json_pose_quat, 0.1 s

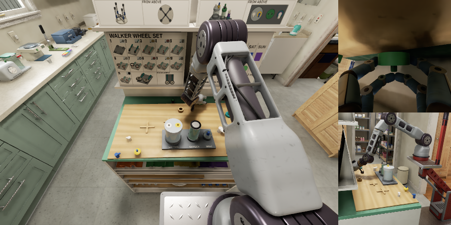R 916 -40 46, 66 -46 -60, 48 87 -13, 57, tips 18 -38 146, 18 35 146, -18 6 139, -18 -6 139. Base. Head 0 47. Camera 206 190 657, 68 0 -73, 0 -100 0
{"arm": {"position": [0.916, -0.040, 0.046], "rotation": [0.417, 0.197, 0.871, -0.167], "gripper": 0.057, "thumb": [0.018, -0.038, 0.146], "index": [0.018, 0.035, 0.146], "middle": [-0.018, 0.006, 0.139], "ring": [-0.018, -0.006, 0.139]}, "base": [0.000, 0.000, 0.000], "head": [0.002, 0.822]}

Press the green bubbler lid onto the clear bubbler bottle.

{"arm": {"position": [0.889, -0.022, 0.070], "rotation": [0.416, 0.197, 0.872, -0.167], "gripper": 0.043, "thumb": [0.018, -0.010, 0.139], "index": [0.018, -0.003, 0.133], "middle": [-0.018, 0.001, 0.137], "ring": [-0.018, 0.000, 0.136]}}
